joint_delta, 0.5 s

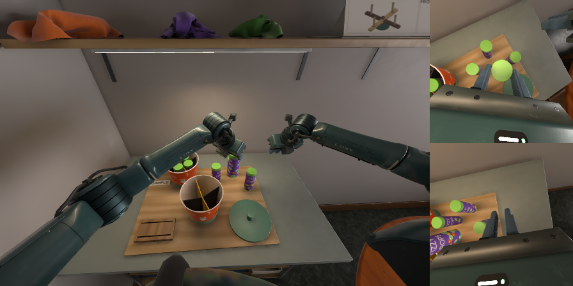R joints 61 70 -65 103 -120 67 44, 533 -387 222, 50 -7 -87, -14 -99 0, 16. L joints 69 -9 -66 69 -130 74 17, 521 -195 251, 32 -43 -84, -80 -60 0, 43. Torso joints 484. Base. Camera 114 -21 627, 78 -19 -59, -23 -97 0

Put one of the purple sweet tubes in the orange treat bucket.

R500500500500500501500500 L476660544809542630572496 B500500500
